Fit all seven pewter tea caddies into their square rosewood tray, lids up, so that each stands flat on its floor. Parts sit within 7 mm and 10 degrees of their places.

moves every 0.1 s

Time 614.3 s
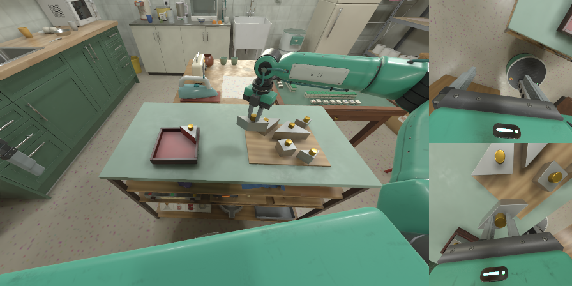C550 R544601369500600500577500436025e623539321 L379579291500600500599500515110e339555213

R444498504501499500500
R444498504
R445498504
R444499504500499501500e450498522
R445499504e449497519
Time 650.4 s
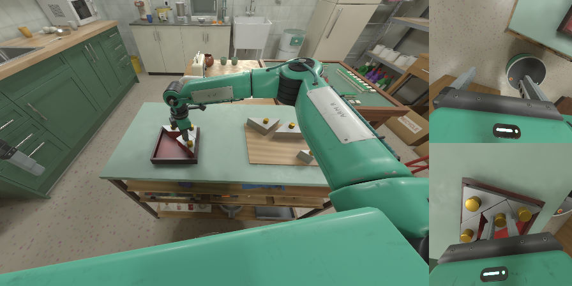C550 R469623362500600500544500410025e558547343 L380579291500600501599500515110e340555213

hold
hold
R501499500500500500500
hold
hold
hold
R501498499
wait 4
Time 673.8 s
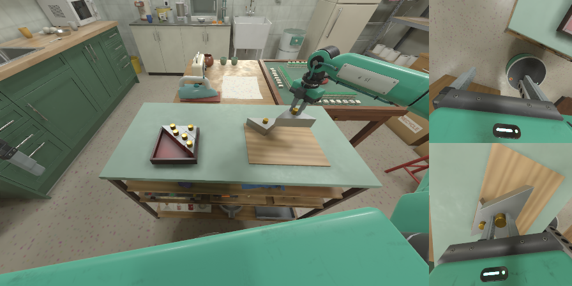C550 R591602379500600500548500412025e643548301 L379579291500600500599500515110e339555213

R456496488
R450496487e485494518
R447496486e482491520
R446496486500499501500
R446497486
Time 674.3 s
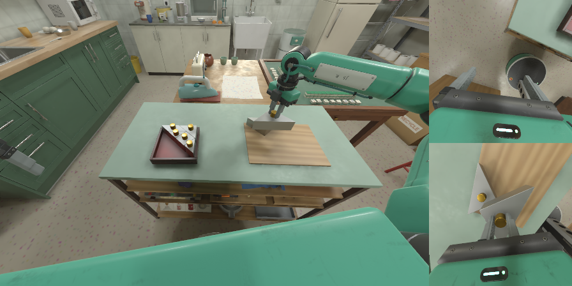C550 R567600373500600500548500412025e636545310 L379579291500600500599500515110e339555213

R447498486500499500500
R447499485
R447498485e469493525
R447497486500499501500e466493525
R447498486e465495524
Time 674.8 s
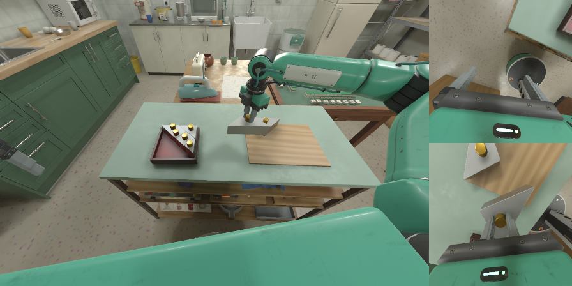C550 R535600366500600500549500413025e621542323 L379579291500600501599500515110e340555213

R447499486e461495524
R447498487500499500500e458495523
R447497487e457495521
R448498486e456497519
R448498486e454497517
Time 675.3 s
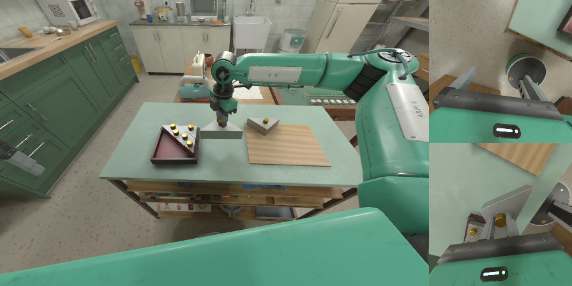C550 R507601360500600500550500413025e599540335 L379579291500600500599500515110e340555213

R448499486500499501500e452498515
R447498486
R447498486501499500500
R448498486501499500500
R449498486
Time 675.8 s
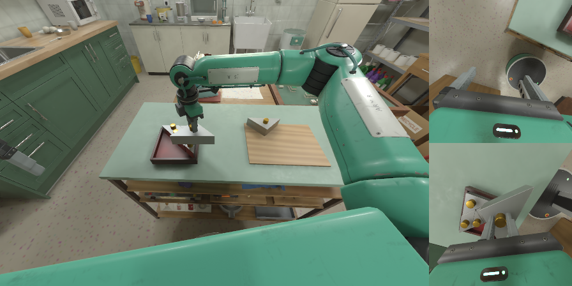C550 R478601353500600501551501414025e573539341 L379579291500600500599500515110e340555213

R452498487
R457499489
R466502491
R475505493
R484509495
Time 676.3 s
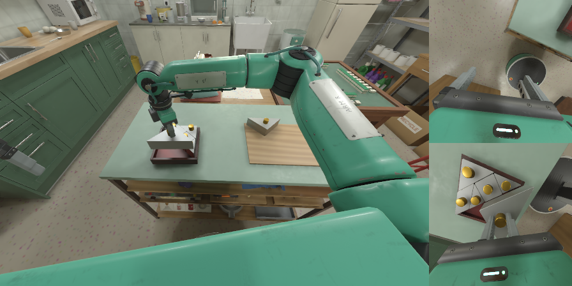C550 R459603348500600501551501414025e553540341 L380579291500600501599500515110e340555213

R491512497
R497513498e494506500
R500511499e497504500
R501505499
hold
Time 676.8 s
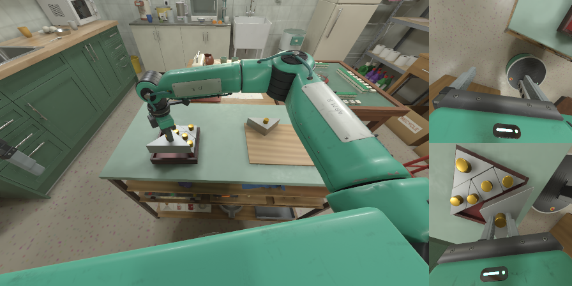C550 R457609348500600501551501414025e550543341 L380579291500600501599500515110e340555213

hold
hold
hold
R502497499
R503497499
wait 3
R501499499
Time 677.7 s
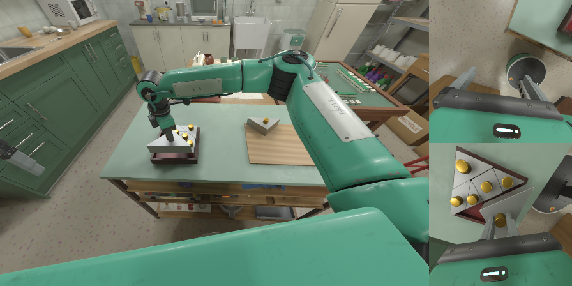C550 R457608348500600501551501414025e550543341 L380579291500600501599500515110e340555213

R500501500499499500500
R500503500
R501503500
R501503499
R501502499
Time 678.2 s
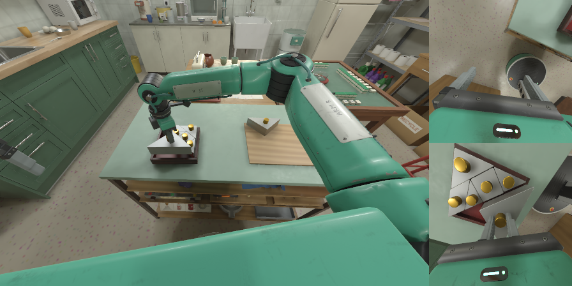C550 R457611348500600500552500415025e550544342 L380579291500600501599500515110e340555213

R502503499
R502503500
R502503500
R502503500
R502503500
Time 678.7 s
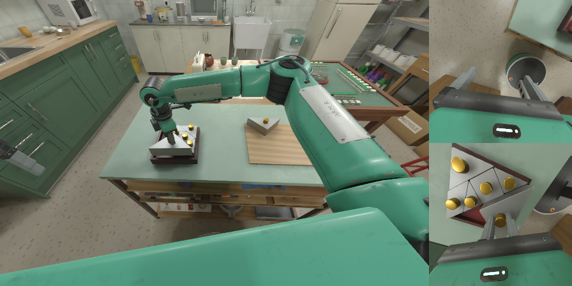C550 R458614348500600500552500415025e550545342 L380579291500600501599500515110e340555213

R502503500
R502503500
R502503500
R502502500
R501502500
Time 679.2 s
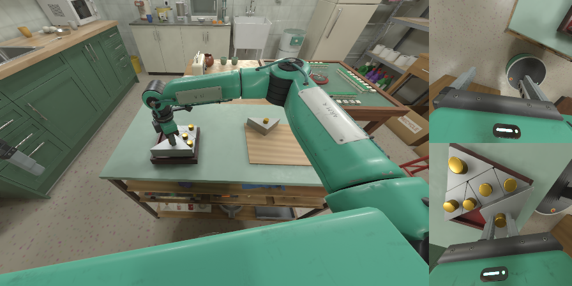C550 R458616349500600500552500415025e550547342 L380579291500600501599500515110e340555213

R501503499
R501503499
R501503499
R501503499
R501503498
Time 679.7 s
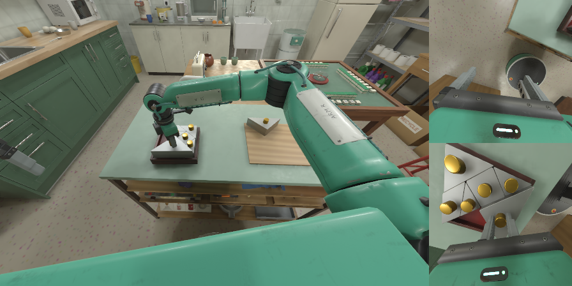C550 R458619349500600500552500415025e550548342 L380579291500600501599500515110e340555213

R501503498
R501504498
R501504499
R501503499
R501502499
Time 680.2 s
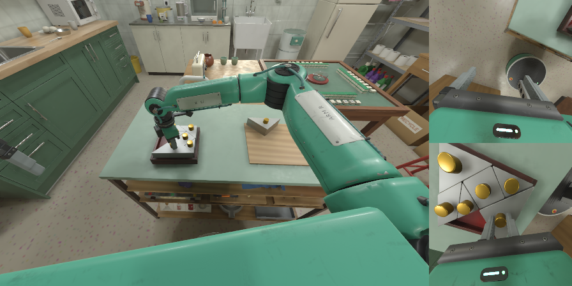C550 R458622349500600500552500415025e550550342 L380579291500600501599500515110e340555213

R501502499
R501502499
R501501499
hold
hold
R501498499
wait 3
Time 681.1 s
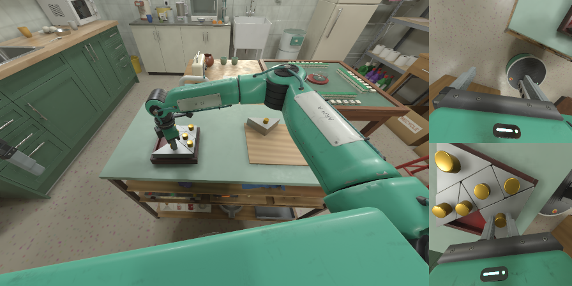C550 R458623349500600500552500415025e550551342 L380579291500600500599500515110e340555213

R501499499500500500511
hold
hold
hold
R501497500
R501492499
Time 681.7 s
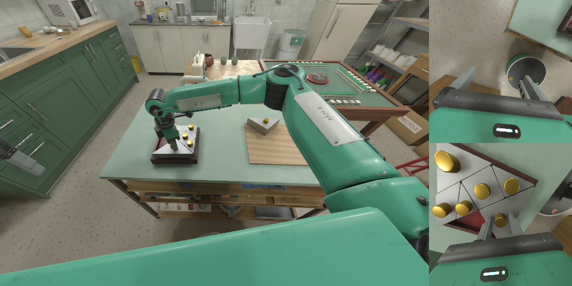C550 R458623349500600500552500415036e550551342 L380579291500600501599500515110e340555213

R504484500
R511475503
R523473507
R538480513
R549489517500501500512
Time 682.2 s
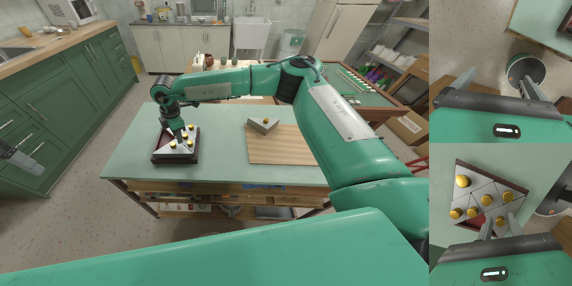C550 R467612352500600500552500415036e559545343 L380579291500600501599500515110e340555213

R554496519
R554498519500501500500
R553499519
R553499519e545499492
R554499519500501500500e543499490
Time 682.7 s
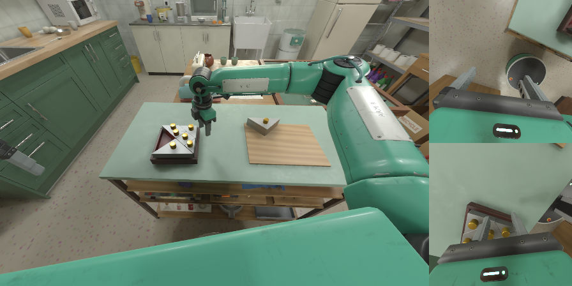C550 R494611362499600500551501414048e585545340 L379579291500600501599500515110e340555213

R554499519e542500488
R554500519500501500500
R553499519
R554499519500501499500
R554499519
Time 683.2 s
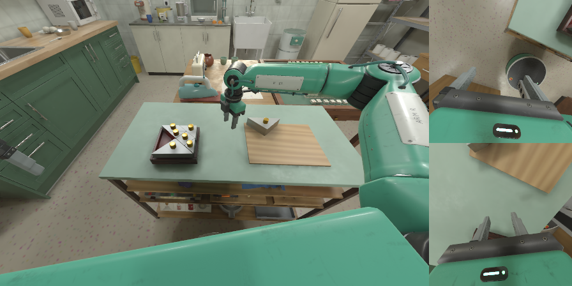C550 R523611372499600500550500413048e607546332 L379579291500600501599500515110e340555213

R553499520500501500500
R553499519500501500500e529502483
R553499519e525500484
R553499519501501500500e522501485
R551502518e521504485
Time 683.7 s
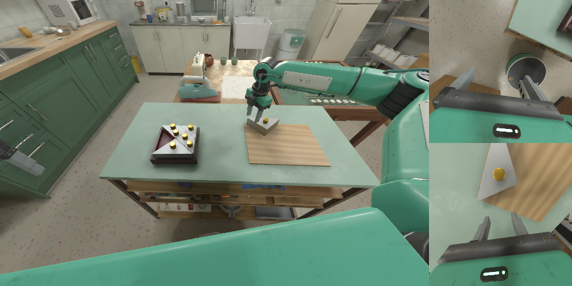C550 R551611383499600500548500412048e622547323 L379579291500600501599500515110e340555213

R546504516e516504488
R537507513500501499500
R527509510
R516510506
R508508502
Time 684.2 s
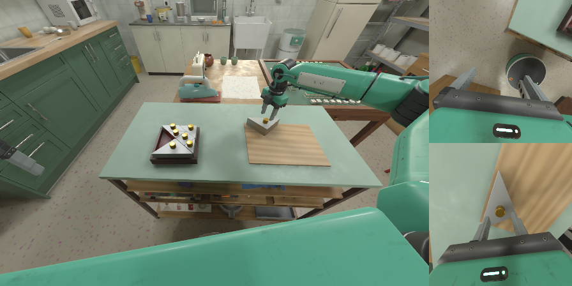C550 R568615389500600500547500412048e628549318 L379579291500600501599500515110e339555213

R503504500
R501501499
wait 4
R500500499
hold
R500499499
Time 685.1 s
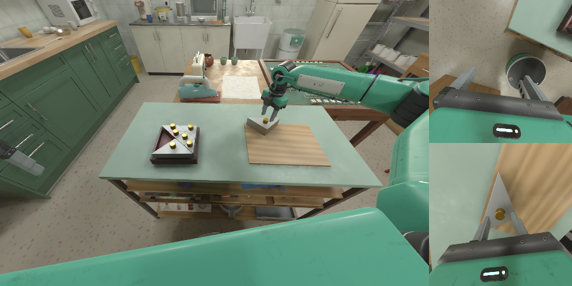C550 R569617389500600500547500412048e628550318 L379579291500600501599500515110e339555213

R500499499
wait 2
R501503499
R501508500
R501513500
R500514500
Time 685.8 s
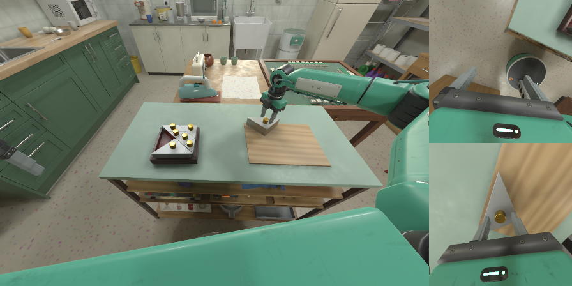C550 R569620390500600500547500412048e628551319 L379579291500600501599500515110e339555213

R500512499500500501500
R501509499
R501504499
hold
R500499499500500500460
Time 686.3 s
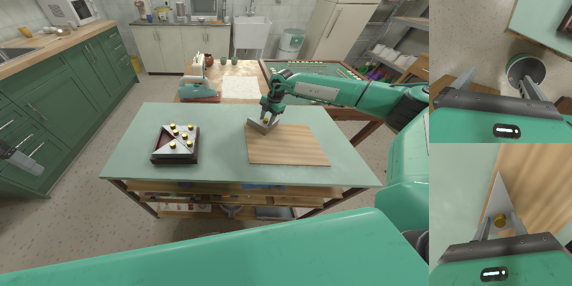C550 R569624390500600500547500412047e628553319 L379579291500600501599500515110e339555213

R500499499500500500460
R500499500500500500462
hold
hold
R501493499
R501486499
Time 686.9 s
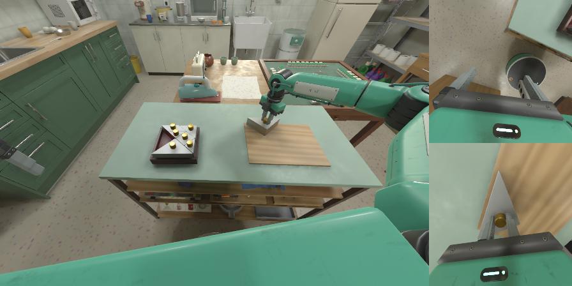C550 R569624390500600500547500412025e628553319 L379579291500600500599500515110e339555213

R500473499501500500500
R500461498
R500457499
R500461499e498484500
R500471499
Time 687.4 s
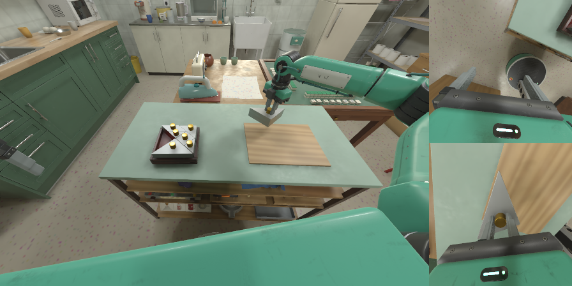C550 R569607390500600500547500412025e629547318 L379579291500600501599500515110e339555213

R501479499
R501489499
hold
hold
R493497498
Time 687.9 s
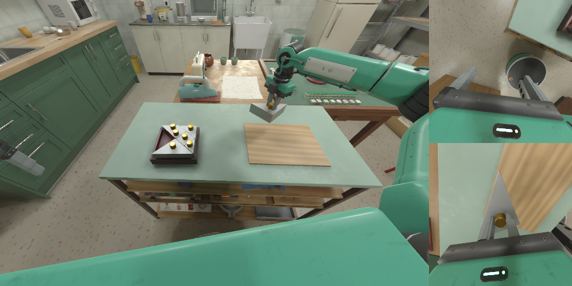C550 R569602390500600500547500412025e628545317 L379579291500600500599500515110e339555213

R485496495500498500500
R473496492500495500500
R463496490500492500500
R457496489500487500500
R456496489500483500500e477495516
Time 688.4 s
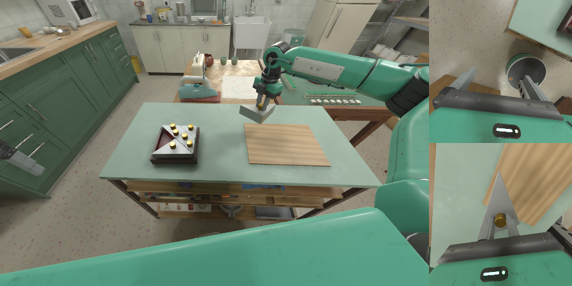C550 R553601386500600500558500418025e622544323 L379579291500600500599500515110e339555213

R456497489501481500500e474495517
R456497489501480500500e474496516
R456497488500480500500e474498515
R456497488500481500500e470497516
R456498488500481500500
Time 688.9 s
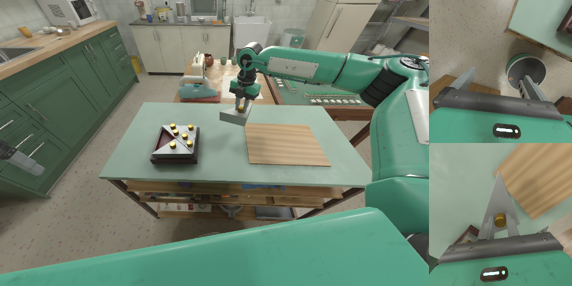C550 R530600381500600500583500444025e608542331 L379579291500600500599500515110e340555213

R456498489500481500500
R457498489500481500500
R457498488500481501500
R457498488500481501500
R457498489501481500500
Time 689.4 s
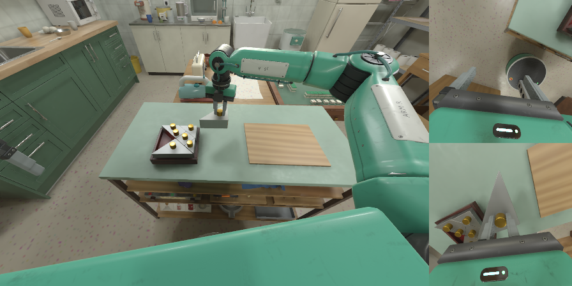C550 R506600375500600500597500476025e591542338 L379579291500600500599500515110e340555213

R456498489501481500500e461497509
R456498489500480500500
R457498488500480500500
R457498488500481500500
R457498489500481500500
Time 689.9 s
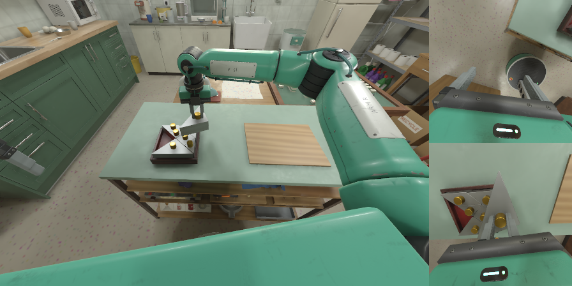C550 R482600370501600500599499512025e571542342 L379579291500600500599500515110e340555213

R457498489500481501500
R457498489501481501500
R456498488501481500500
R455498488500484500500
R456499489500487501500
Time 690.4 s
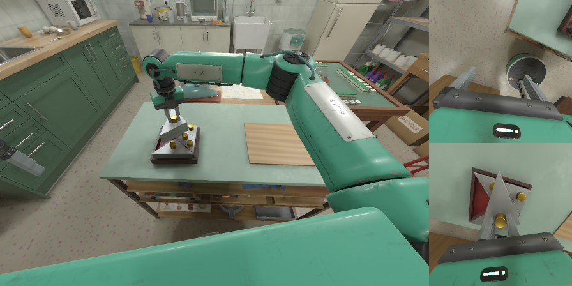C550 R458600365501600500590499544025e548543341 L380579291500600501599500515110e340555213

R463501490500492501500
R472504492
R482509495
R490513497501500500500
R496513498
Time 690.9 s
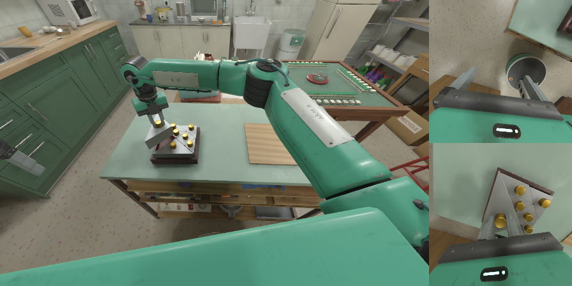C550 R444605362501600500586499551025e534546338 L380579291500600501599500515110e340555213

R499510499
R501505499
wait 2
R501498499
hold
R501500498
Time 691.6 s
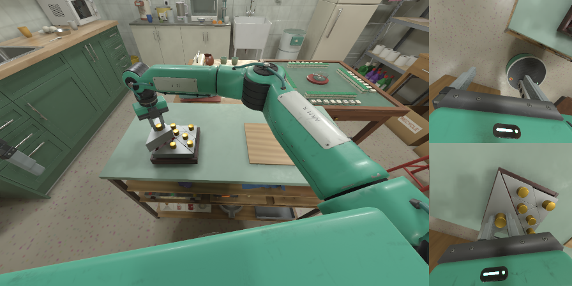C550 R444608362501600500586499551025e534548338 L380579291500600501599500515110e340555213

R501501498500500501500
R501502499
R502502500
R501503499
R501503499
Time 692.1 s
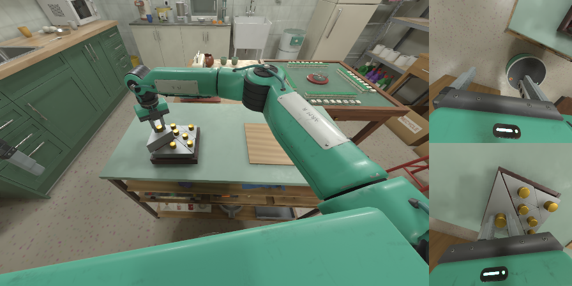C550 R444610361500600500586500551025e534550339 L380579291500600501599500515110e340555213

R502503499
R503503499
R503503499
R503503499
R503503499
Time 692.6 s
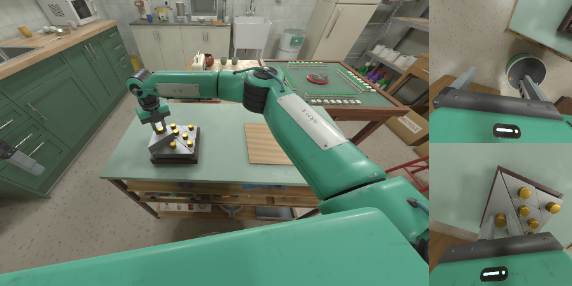C550 R444613361500600500586500551025e535551339 L380579291500600501599500515110e340555213

R503503499
R504503499
R503503499
R503502499
R502502499
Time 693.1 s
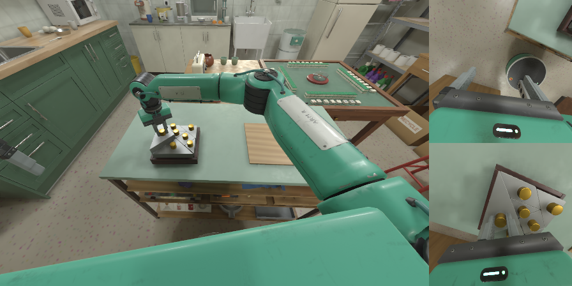C550 R445616361500600500586500551025e536552339 L380579291500600501599500515110e340555213

R502502499
R501502499
R501503499
R501504499
R501504499
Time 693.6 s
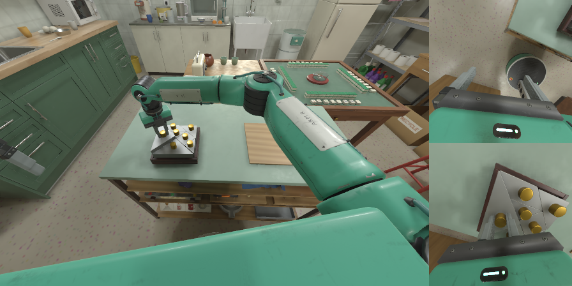C550 R445619361500600500586500551025e536554339 L380579291500600501599500515110e340555213

R500503499
R500503499
R500503499
R501503499
R501502499
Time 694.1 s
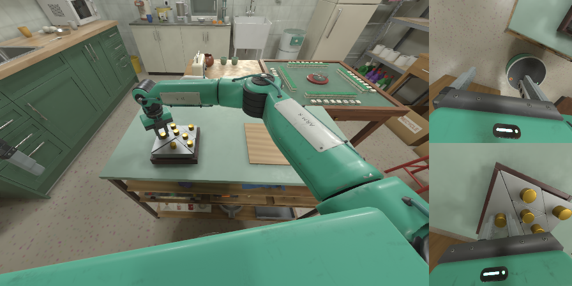C550 R445622361500600500586500551025e535555339 L380579291500600501599500515110e340555213

R501502499
R501502499
hold
hold
R501500499500500500511
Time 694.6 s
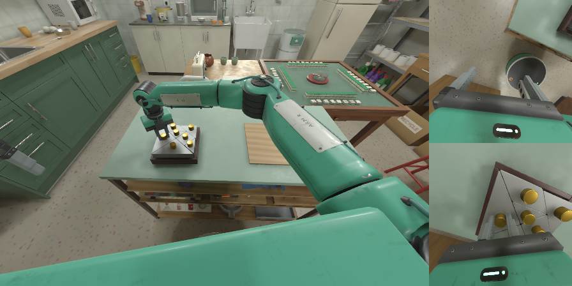C550 R445623361500600500586500551025e535556339 L380579291500600501599500515110e340555213

hold
hold
hold
R501498499
R501492499
R501484499
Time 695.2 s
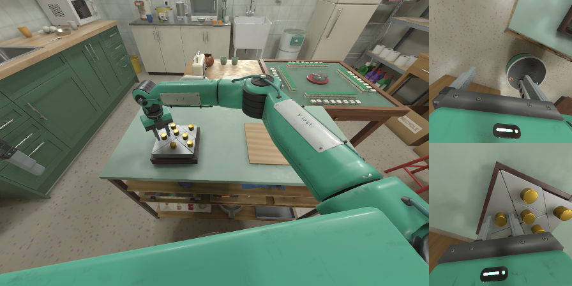C550 R445621361500600500586500551036e535556339 L380579291500600500599500515110e340555213

R502473498
R503463496500500500518e501478499
R507457487
R511455477500500500537
R515462467
